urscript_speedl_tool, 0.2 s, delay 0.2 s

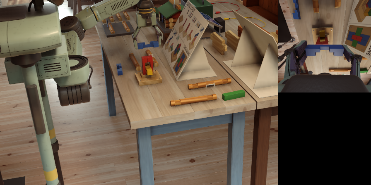R -8 682 1859, 0 100 -1, 99 0 15, 95. Base. Camera 852, -3 45 89, 100 7 0

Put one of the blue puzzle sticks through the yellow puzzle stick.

speedl(in_tool([-0.025, -0.007, 0.120, 0.01, -0.03, -0.05]), a=5)
rq_move(69)
set_base([0.000, 0.000, 0.00])
